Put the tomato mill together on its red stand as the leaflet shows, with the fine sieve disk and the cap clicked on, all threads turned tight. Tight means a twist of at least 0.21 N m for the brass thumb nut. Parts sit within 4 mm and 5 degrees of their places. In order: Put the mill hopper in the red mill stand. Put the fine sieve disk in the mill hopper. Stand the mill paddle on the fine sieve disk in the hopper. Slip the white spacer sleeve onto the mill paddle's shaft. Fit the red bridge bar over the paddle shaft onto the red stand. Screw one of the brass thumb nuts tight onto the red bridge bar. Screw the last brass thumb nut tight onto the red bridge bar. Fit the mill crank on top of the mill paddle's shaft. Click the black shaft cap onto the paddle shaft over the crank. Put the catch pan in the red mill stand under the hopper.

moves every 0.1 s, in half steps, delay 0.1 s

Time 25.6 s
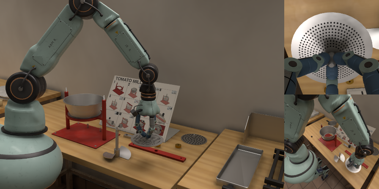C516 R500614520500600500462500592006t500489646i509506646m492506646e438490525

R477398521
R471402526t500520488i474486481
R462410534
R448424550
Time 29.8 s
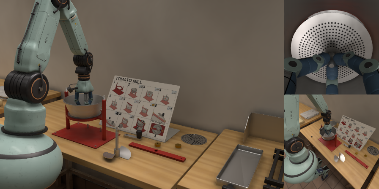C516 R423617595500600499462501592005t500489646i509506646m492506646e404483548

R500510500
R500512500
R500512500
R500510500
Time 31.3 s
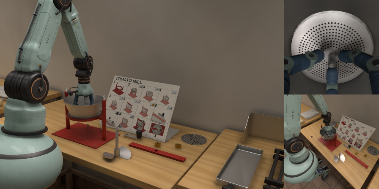C516 R423621594500600499462501592028t500477646i519511646m482511646e405484552

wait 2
R500498500
R500492500
R500478500
R500460500
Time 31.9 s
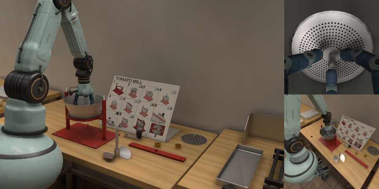C516 R423620594500600499462501592031t500477646i520512646m479512646e405484551

R500438500
R500422500
R509414488503500498500
R524414467512502493500
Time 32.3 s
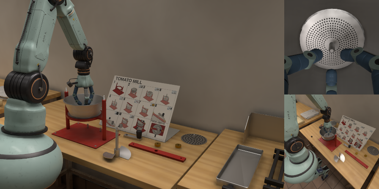C516 R423608595500600499462501592031t500477646i520512646m479512646e401479541

R540420446518502487500
R551430430519502484500
R557444424516502484500
R562456421514504485500
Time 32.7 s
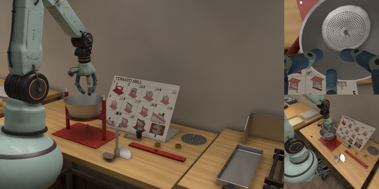C516 R431590585508599511462493592031t500477646i520512646m479512646e391474519

R567470418508504486500
R571484416500504488500
R571506416494504494500
R570528418489504502500
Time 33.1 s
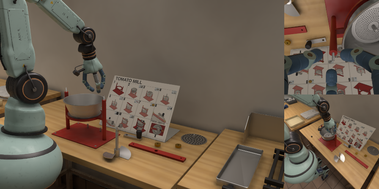C516 R445583567518597518464490593031t500477646i520512646m479512646e378474510

R569548424486504508500
R564564431485504514500
R558574437484502516500
R552578443484502516500
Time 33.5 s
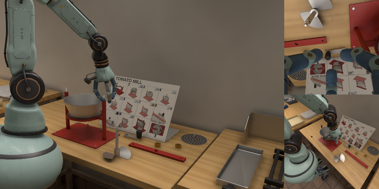C516 R459592551513599510467495594031t500477646i520512646m479512646e388474521

R542568454488502514500
R531552465491502512500
R516532481492502507500
R507516491497500502500
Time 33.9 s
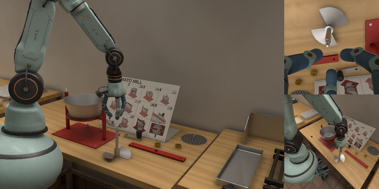C516 R467606540501600502468499595031t500477646i520512646m479512646e409478528

hold
hold
hold
hold
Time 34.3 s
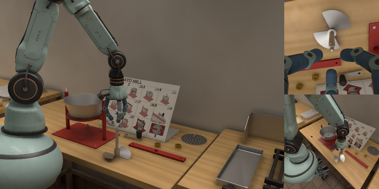C516 R468608539500600500468500595031t500477646i520512646m479512646e412479529

R499524503t500501500i497498499m503499499
R499550503t500508497i489494495m511494495
R501564502t500503499i496497498m505498498
R501564502t500510496i488493494m512493494
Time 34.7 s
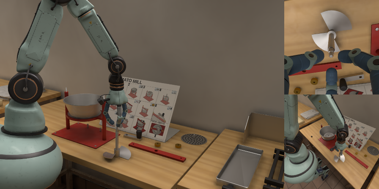C516 R468615539500600500468500595019t500481645i514508644m485509644e416480531

R498554501t500499501i501500501m499500501
R498542501t500506498i493496497m507496497
R500524500t500494503i509505505m492505505
Rt500494503i510506505m491505505
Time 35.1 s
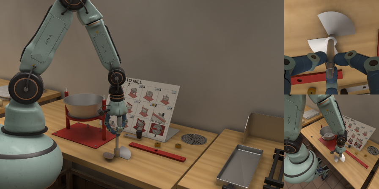C516 R468625540500600500468500595011t500484644i510506642m489506643e426485534

Rt500493503i511506505m490506505
Rt500498501i504502501m496502501
R500500500t500505500i495497500m505497500
hold
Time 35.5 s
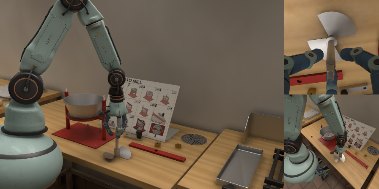C516 R468626540500600500468500595029t500478647i520511647m480512647e427486534

Rt500506500
Rt500505499i494497499m506497499
Rt500505500i494497500m505497500
Rt500505500i495497500m505497500
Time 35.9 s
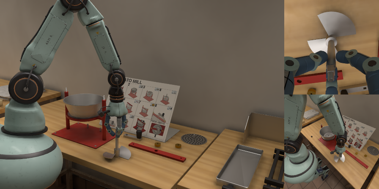C516 R468626540500600500468500595013t500485647i513507647m488508647e427486534

Rt500501500i499499499m501499499
Rt500508495i489494493m511493493
Rt500516490i480488485m520488485
Rt500521487i474485480m526485480
R500496500t500519488i475486481
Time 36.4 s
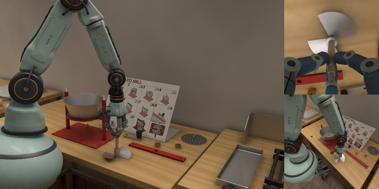C516 R468626540500600500468500595009t500487646i511506646m490506646e427486534

R500484500i476486482
R500470500
R500456500
R500448500498500501500
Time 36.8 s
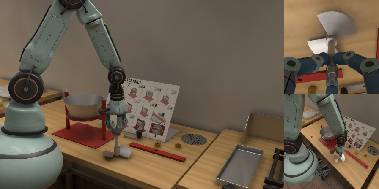C516 R468623540500600500468500595008t500488645i510506646m490506646e424484533

R500456500
R500470500
R500484500
hold
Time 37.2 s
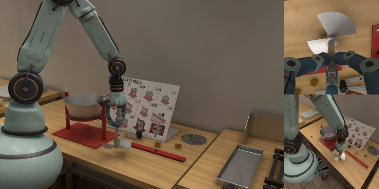C516 R468614540500600499468501595008t500488645i510506646m490506646e417481531

hold
hold
R501476509
R501450521
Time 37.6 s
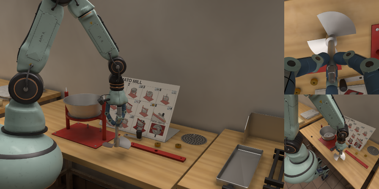C516 R468613540500600499468501595008t500488645i510506646m490506646e416480531

R500426531
R501408537
R501398541
R501398541
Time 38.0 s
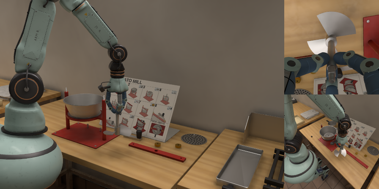C516 R468598546500600499468501595008t500488645i510506646m490506646e406477528

R501398541
R501396541
R499398545503500501500
R494402548
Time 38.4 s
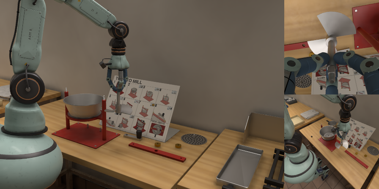C516 R469576555500600499468501595008t500488645i510506646m490506646e396475525

R484408556
R473418565
R459438576
R444460582503498501500
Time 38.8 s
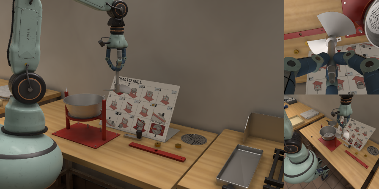C516 R466556567500600500468500595008t500488645i510506646m490506646e392474523

R433484582
R422504577
R418522565t500518489i475487482
R412538552
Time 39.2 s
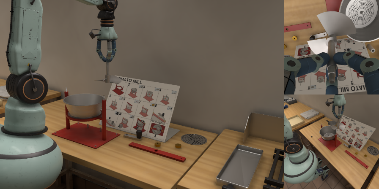C516 R452552584501600500467500594008t500488645i510506646m490506646e391474522

R409552536503498501500
R410562521
R420574511
R432584508
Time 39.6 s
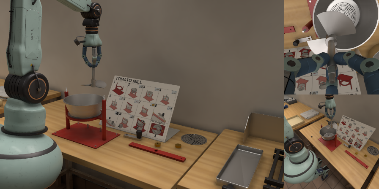C516 R433562593501600501466500594008t500488645i510506646m490506646e391474519

R458594504
R482594501
R496576500
R500552500
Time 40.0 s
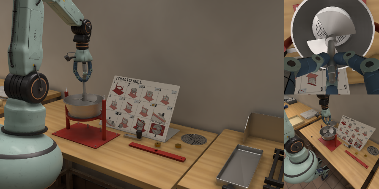C516 R423581594501600501466499594008t500488645i510506646m490506646e393474524

R501526497
hold
hold
R500498500
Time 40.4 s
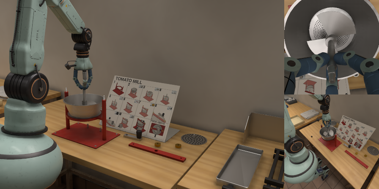C516 R423588594500600501466499594008t500488645i510506646m490506646e395475527

hold
hold
hold
R499508503503500501500
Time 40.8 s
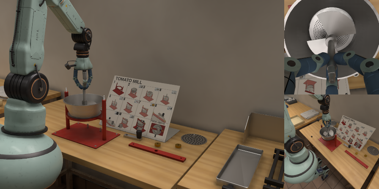C516 R423588594500600501466499594008t500488645i510506646m490506646e395475527

R500514504
R500512504
R501504502
hold
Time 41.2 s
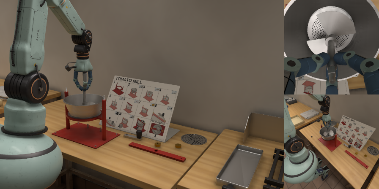C516 R423590595500600502466498594008t500488645i510506646m490506646e395475529

hold
hold
hold
hold
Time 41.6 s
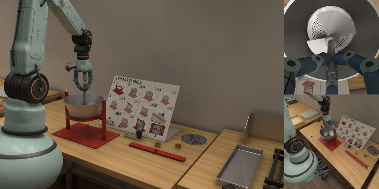C516 R423590595500600502466498594008t500488645i510506646m490506646e395475529

R500504500
R500508500
R500510500
R499510498
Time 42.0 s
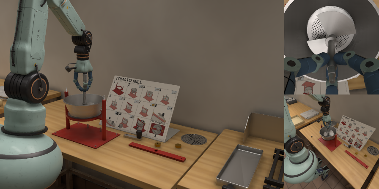C516 R423591595500600502466498594008t500488645i510506646m490506646e396475529

R499514498
R500518500501498502500
R500520500
R500520500500500500500
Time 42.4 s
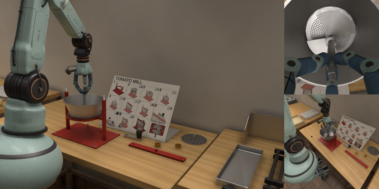C516 R423595595500600503466497594008t500488645i510506646m490506646e396476531

R500516500
R500512500
R500506500
hold
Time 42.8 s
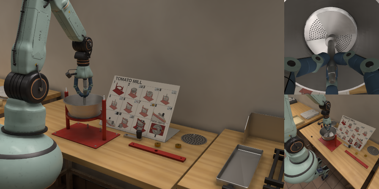C516 R423599595500600503466497594008t500488645i510506646m490506646e398477534

hold
R500500500t500513493i481490488m519487487
Rt500505498i493496496m507495496
Rt500499500i501500500m499501500
Rt500497500i503502500m498502500
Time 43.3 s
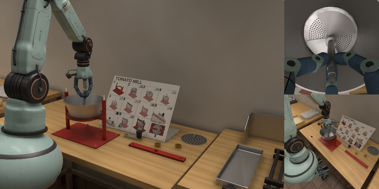C516 R423599595500600503466497594008t500488646i510506646m490506646e398477534

Rt500495500i504502500m496502500
Rt500483500i514508500m485508500
Rt500486500
Rt500490500m490505500
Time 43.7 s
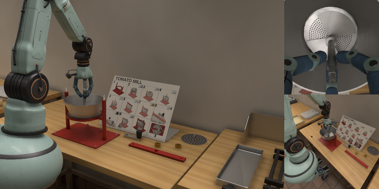C516 R423599595500600503466497594022t500480646i516509646m484509646e398477534

Ri504502500
hold
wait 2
R500498500
R499488498
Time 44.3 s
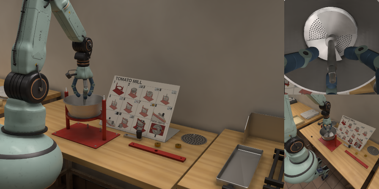C516 R423599595500600503466497594043t500470646i525515646m474514646e398477534

R499472498
R500448500
R498428504500502500500
R485434525507512503500
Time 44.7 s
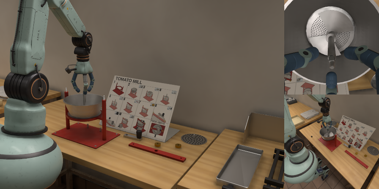C516 R423591595500600503466497594043t500470646i525515646m474514646e396476530

R471456552513522506500
R465484577515526505500
R467508589511526503500
R476526596509522499500
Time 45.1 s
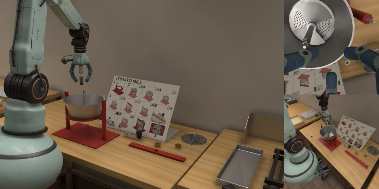C516 R417583607498599511481489598043t500470646i525515646m474514646e395475528

R484534594505518497500
R490540592501516495500
R498546590499514491500
R507554586498514492500
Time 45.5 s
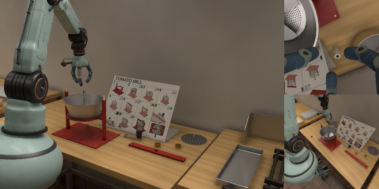C516 R414591628503599513494488599043t500470646i525515646m474514646e398480544

R518560580496514493500
R531566572493514492500
R542570563491514493500
R553572550491514496500
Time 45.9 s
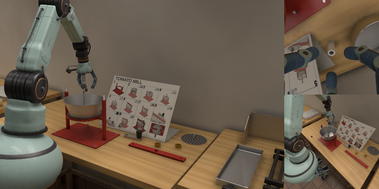C516 R418604644510599507504493600043t500470646i525515646m474514646e400491565

R559574540489512497500
R559570532489510497500
R555562525490510499500
R543548517492508498500
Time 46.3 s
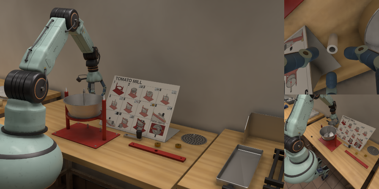C516 R431619652511599497513502599043t500470646i525515646m474514646e406507581

R529532510495506499500
R515516505
hold
hold
